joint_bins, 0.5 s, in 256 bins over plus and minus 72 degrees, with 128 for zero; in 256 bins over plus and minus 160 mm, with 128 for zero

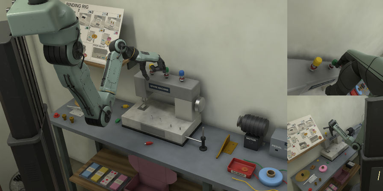R joints -62 15 120 -40 -96 36, 445 406 326, 26 4 -97, 96 13 26, 49, tips 20 9 149, 18 101 150, 8 52 90, -13 48 80. Torso joints 711. Base. Camera 289 -1256 1205, 4 86 -52, 99 -10 -9

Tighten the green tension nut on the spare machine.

127 132 122 128 129 130 115 128 128 128 129 131 128 128 128 128 128 128 128 128 128 128 128
